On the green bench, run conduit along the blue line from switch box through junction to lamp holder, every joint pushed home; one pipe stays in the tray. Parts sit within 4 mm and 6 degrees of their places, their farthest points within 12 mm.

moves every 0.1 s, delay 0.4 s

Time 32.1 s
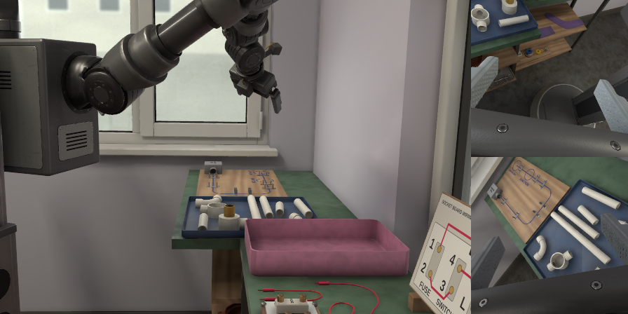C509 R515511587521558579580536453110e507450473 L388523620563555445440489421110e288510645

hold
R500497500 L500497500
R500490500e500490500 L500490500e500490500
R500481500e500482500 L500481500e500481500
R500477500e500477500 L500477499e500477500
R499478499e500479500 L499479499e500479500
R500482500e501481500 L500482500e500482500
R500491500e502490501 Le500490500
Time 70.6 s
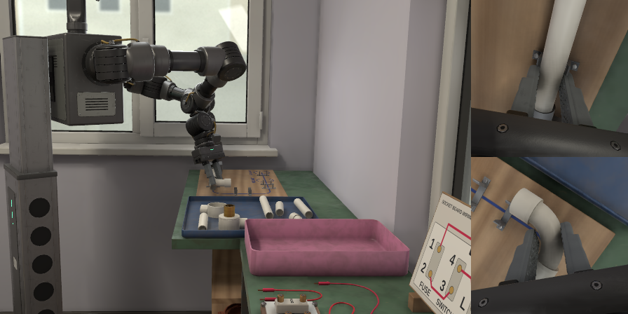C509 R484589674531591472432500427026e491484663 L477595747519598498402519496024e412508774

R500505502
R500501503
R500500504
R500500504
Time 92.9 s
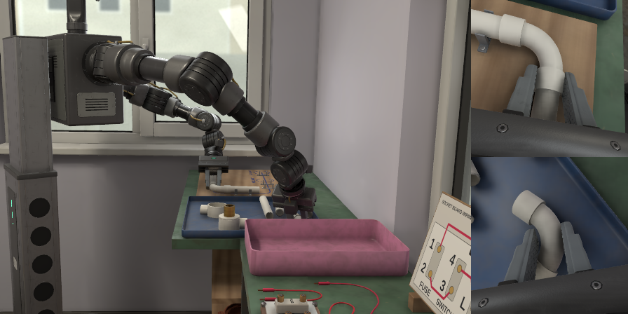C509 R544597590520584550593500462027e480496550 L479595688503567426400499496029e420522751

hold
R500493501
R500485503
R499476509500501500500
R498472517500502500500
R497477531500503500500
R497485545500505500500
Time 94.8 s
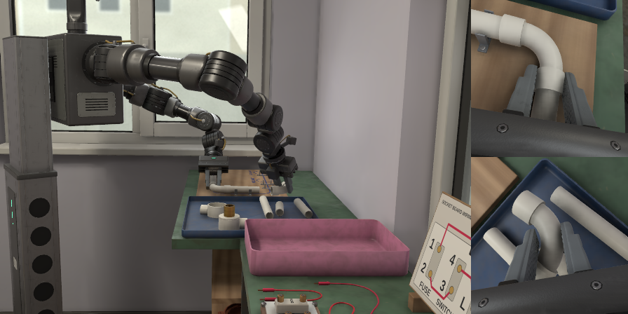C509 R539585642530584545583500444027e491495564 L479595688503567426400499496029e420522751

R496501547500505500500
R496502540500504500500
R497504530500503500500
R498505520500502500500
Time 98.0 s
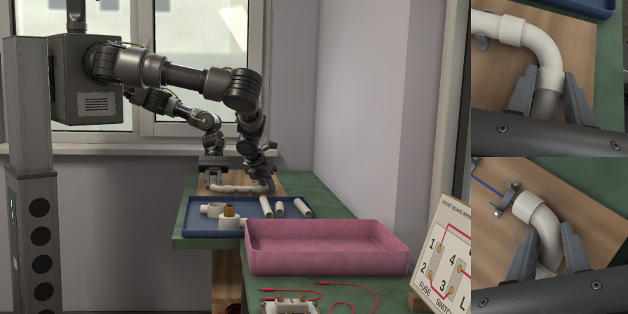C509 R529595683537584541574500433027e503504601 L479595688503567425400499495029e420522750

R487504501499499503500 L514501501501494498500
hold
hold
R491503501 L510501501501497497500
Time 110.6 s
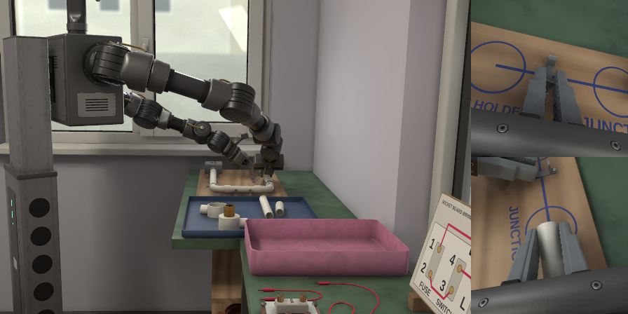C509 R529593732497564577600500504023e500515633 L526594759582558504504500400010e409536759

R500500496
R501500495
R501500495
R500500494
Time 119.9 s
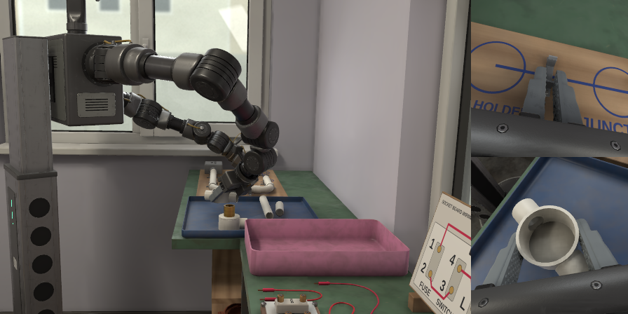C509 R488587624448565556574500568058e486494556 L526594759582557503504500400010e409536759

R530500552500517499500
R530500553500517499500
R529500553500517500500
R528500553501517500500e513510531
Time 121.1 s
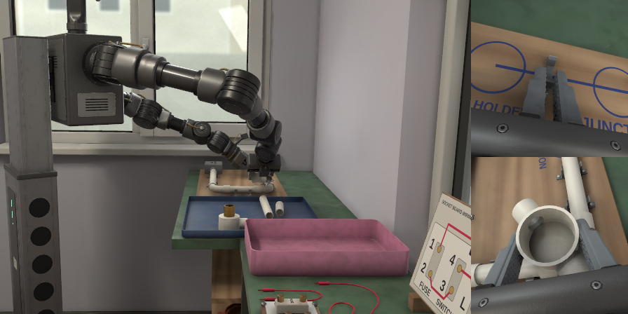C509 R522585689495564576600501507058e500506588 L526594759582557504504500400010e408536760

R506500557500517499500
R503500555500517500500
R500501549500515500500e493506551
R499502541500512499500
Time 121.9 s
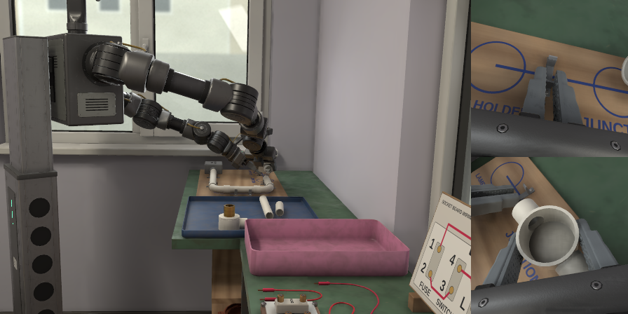C509 R530585736530564570592501460058e499515632 L526594759582557504504500400010e408536759

R500500500
hold
hold
R500504500
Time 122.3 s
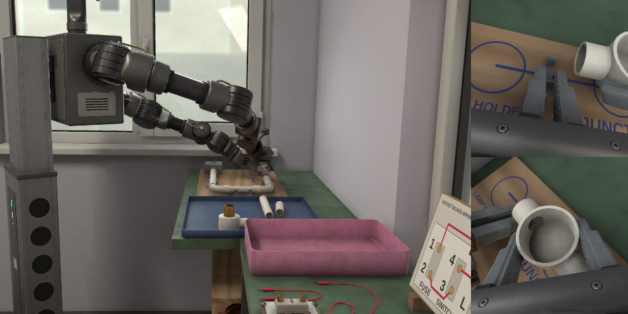C509 R529587743535565568589500454058e497517638 L526594759582557504504500400010e409536759

R501508500
R501513500
R501514501
R500514501
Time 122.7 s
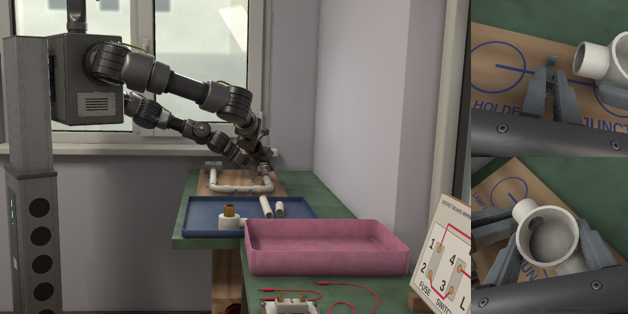C509 R529587743535564568589500454058e497517638 L526594759582557504504500400010e408536759

R499513500
R499509498
R500505498
R500502498
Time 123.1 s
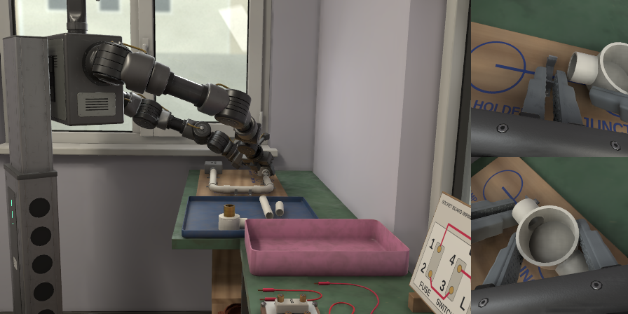C509 R530592743535564568589501454058e496520640 L526594759582557504504500400010e408536759

R500501497
R500500496
R500500495
R500500495
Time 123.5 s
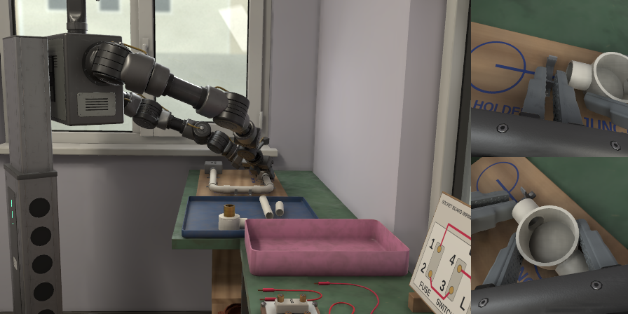C509 R530596743535564568589500454058e495522640 L526594759582557503504500400010e408536759

R500500494
R500501493 L499501502
R501502492 L499501504
R501502491 L499501506
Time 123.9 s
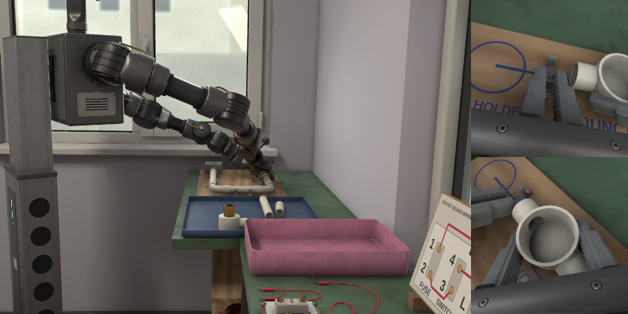C509 R530596741535564568589500454058e495522638 L526594759582557503504500400010e408536759

R501504489 L499501509500498501500
R501505488498501500500 L499501512
R501506487 L499501515
R502507487 L499501518501497500500
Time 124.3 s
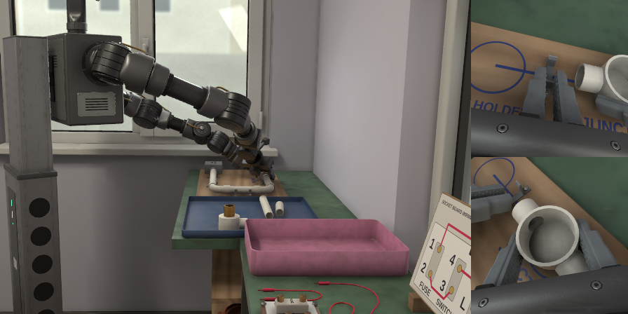C509 R530595740535564568589501454058e496522637 L526594759582557503504500400010e409536759

R502508488 L499501521501496500500
R503509487498501500500 L499501523
R503509486 L499501524
L499501525
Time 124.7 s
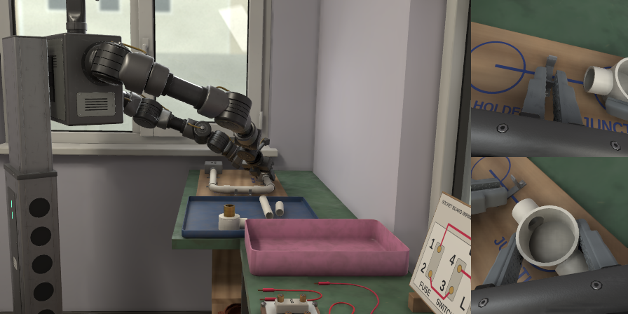C509 R530596737535564568589500454058e497522634 L526595759582557502503499400010e409535759

hold
L499501525502494500500
hold
hold
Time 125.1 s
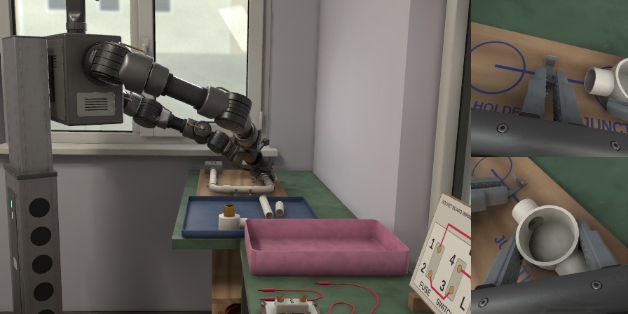C509 R530596737535563569589500455058e497522633 L526595759582557501503498400010e409535759

R503507490 L499501519502496501500
R502505494 L499501513
R501503497498502501500 L499501508502497500500
R501501500 L499501503501498500500
R501501502 L499501502
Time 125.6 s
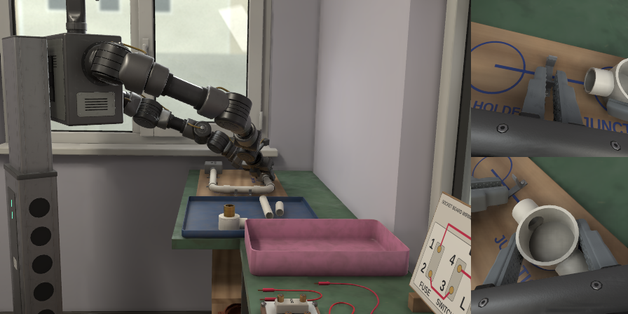C509 R530596737535563569589500455058e497522633 L526595759582557501503498400010e409535759

R500500503 L499501501
R500500504
R500501504500500500512 L499501501500500501516
hold
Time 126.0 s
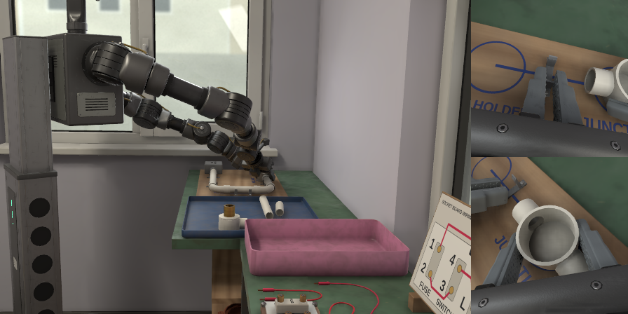C509 R530596737535564568589500454058e497522633 L526595759582557503504500400010e409536759

hold
hold
hold
R500499500
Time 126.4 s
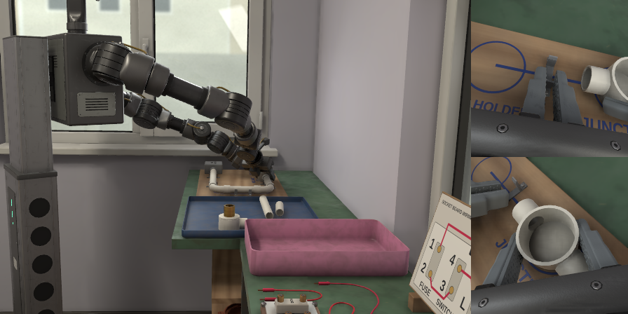C509 R530596738535564568588501453058e496522635 L526595759582557504505500400010e408536759

hold
hold
hold
R500493500
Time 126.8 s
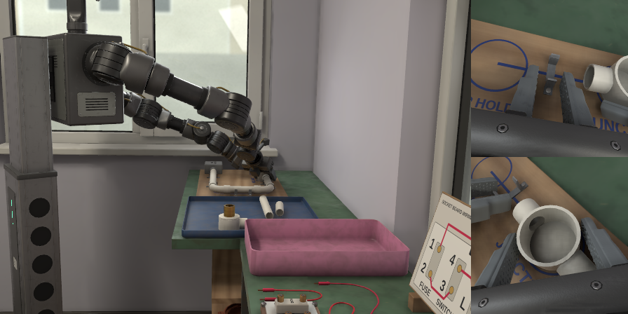C509 R530596738535564568589500454070e496522635 L526595759582558504505500400026e408536759

R500484500
R500473498
R500466493500499500500 L500498500
R501463479499497500500 L499492499
R501469464498495501464 L499485498
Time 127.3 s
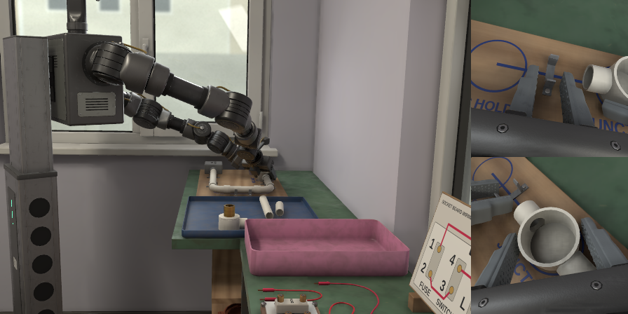C509 R530594738535564568588500453070e497522635 L526595759582558504505500400026e409535759

R502481452499494501500 L497479494501503500500
R502492446499494501500 L494476489500507500500
R502499443499493501500 L490478483500512501500
R502500443499493501500e498488448 L486482476500517501520
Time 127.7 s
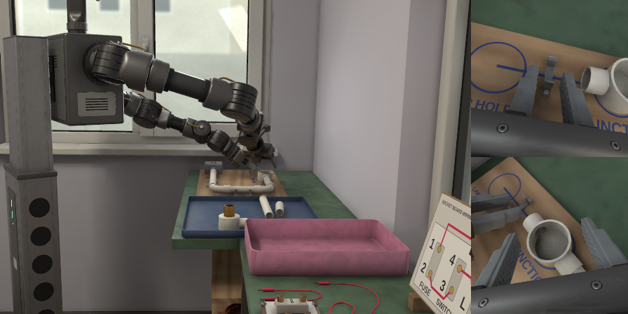C509 R530581732534565568590500456070e501514628 L526593759582558504505500400026e408535760

R501501443498493500500 L483489471500519501500
R502500443498494500500 L481495469500520502500
R502501443499494501500 L481498468500520502500
R503501443499494501500 L480500467500520502500e497499504
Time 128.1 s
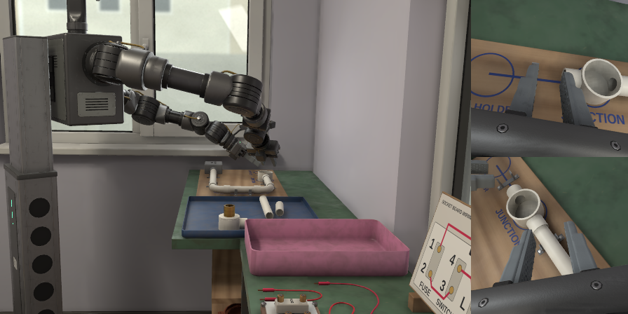C509 R531577710527566570593500464034e503508607 L523584753581558494493500400026e405533768

R502501443499493501500 L479501467500520501500
R502500444499493500500 L479500468500520501500
R502500444498494500500 L479500469501520502500
R502501444498494500500 L480500469501519502500
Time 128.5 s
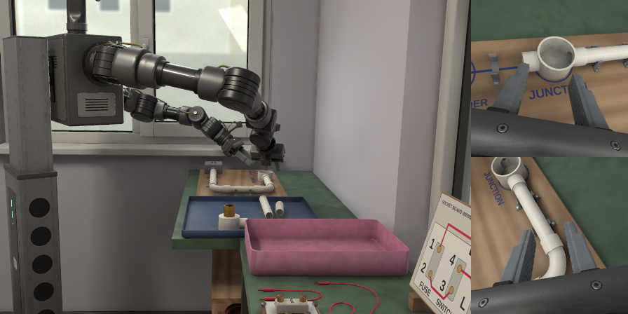C509 R532577687521568571596500472034e500504587 L515582741575560473466500406046e403531773

R503503445499494501500 L480500468501519501500
R503506446499494501500 L479501469501520501500
R502513455499494500500 L478500469501520501500
R501520467499495500500 L479500470501519501500
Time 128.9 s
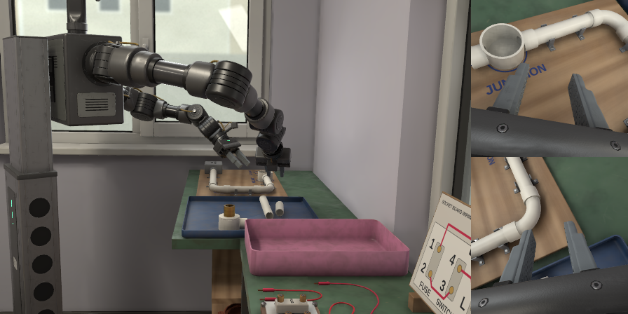C509 R533577664514569571598500481034e494500569 L507582727564562454441500419046e402530774

R500522481499497500500 L479501470501519501500
R500519492499498500500 L478501470501520501500
R500511498 L478500470501520501500
R500504499 L478500471501519501500
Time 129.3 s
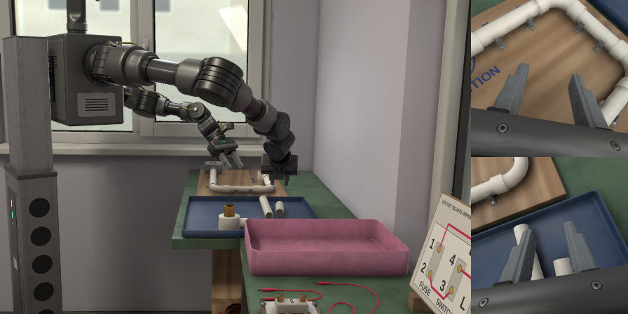C509 R535581643508570571599500489034e488498559 L499582714548563439421501438046e405526773

L478501471501519501500
L478502472502519501500
L481503475502517501500
L485503480501514500500
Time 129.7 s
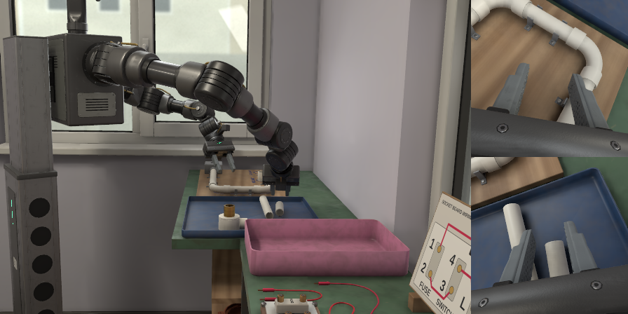C509 R535588640506571571600500492034e488501560 L490582702529565429407500462046e410523769

L488505486500511500500
L492505491500508500500
L496503496
hold
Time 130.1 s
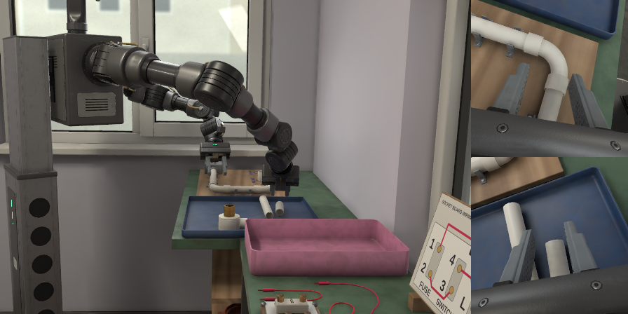C509 R535588640506571571600500492034e488501560 L482583691510566426401500486046e416519761

hold
R500504501 L499504500501500500500
R500508500500499500500 L498508501
R500512500e503503506 L498512500500501500500
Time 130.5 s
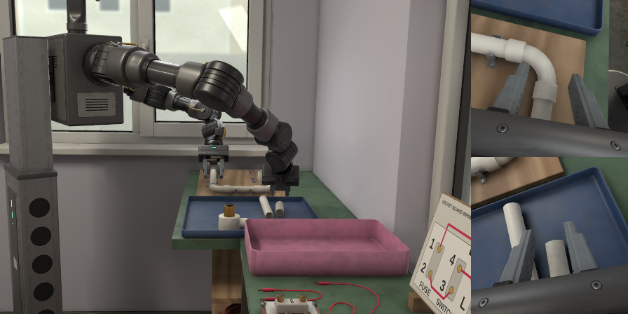C509 R535588640506571571600500492034e488501560 L479585687503567425400500496046e419517757

R500514500e504504507 L499515501
R500515501 L500516500
R500515500 L500515501
R499512500 L500512500
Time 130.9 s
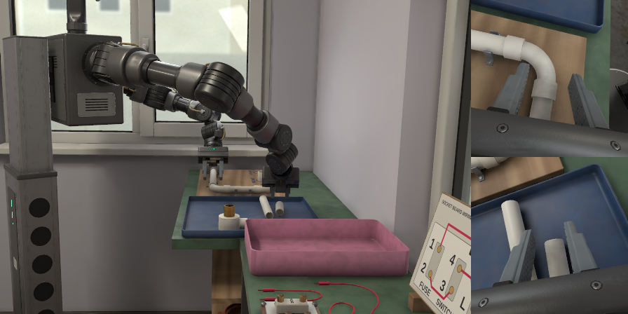C509 R535590640505571571600500492034e488502560 L479587688503567426400500496046e419518756

R499509500 L500509500
R500504500
hold
hold
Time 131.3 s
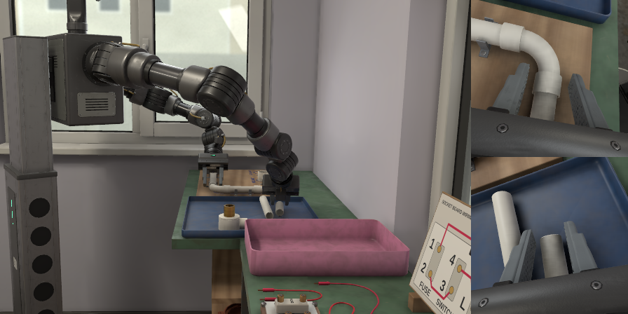C509 R535596640505571571600500493034e490504563 L479593688503567426400500497046e419520753

R500500500500500500466 L499500500500500500460
L499500500500500500460
L500500500500500500460
L500500501500500500469
hold
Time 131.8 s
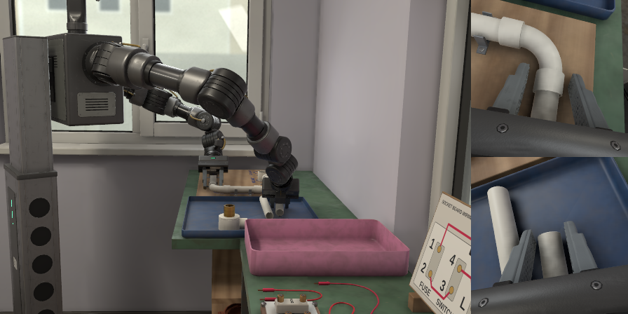C509 R535598640505571571600500493034e490505564 L479595688503567426400500497046e419521752

hold
hold
hold
R499492501
R499483502
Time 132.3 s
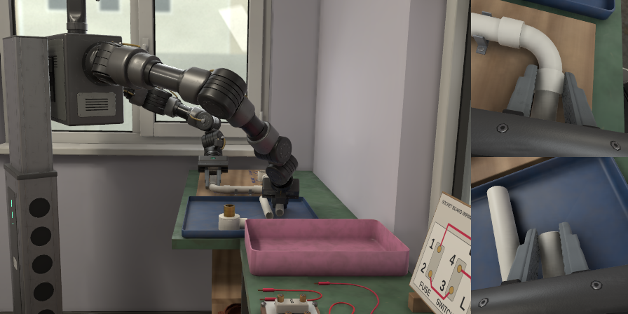C509 R535598640505571571600500493023e490505564 L479595688503567426400500497029e419521752

R499473507
R498467515500499500500
R496469530
R494476543500498501500
R492487553500498500500
R492495557500498500500
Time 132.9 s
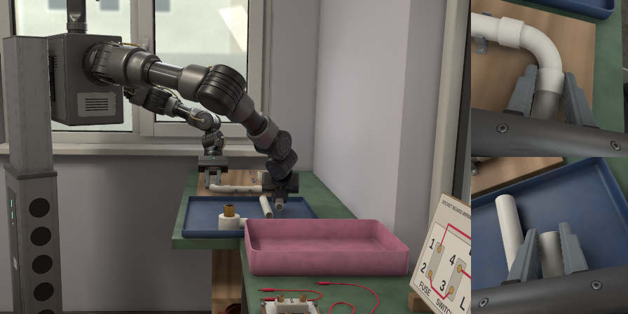C509 R535592641506571571600500492023e489502562 L479595688503567426400500497029e419521752

R491499558500498500500e518504536
R492499557500498500500e518503540
R492499557500498500500
R491500558500498500500
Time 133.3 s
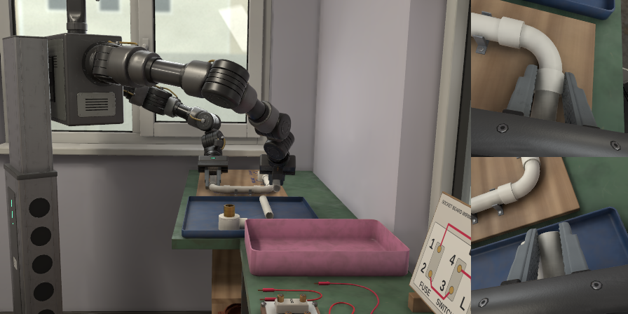C509 R532582656504571571600500495023e493500567 L479595688503567426400500497029e419521752

R491500557
R492500557500498499500
R491500558
R491500557500498500500
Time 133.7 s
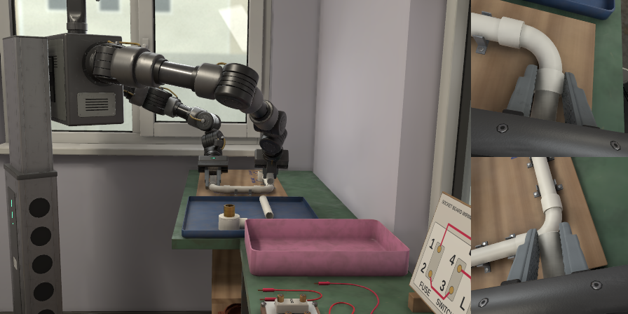C509 R529582680501571571600500498023e499502583 L479595688503567426400500497029e419521752

R492499556
R492500556500498500500
R493501550
R493502543
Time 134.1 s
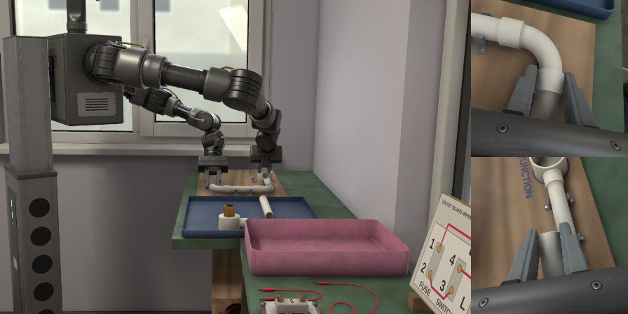C509 R525582704500571571600500501023e503505602 L479595688503567426400500497029e419521752

R495504530500499500500
R497505520
R499503510
R500501504
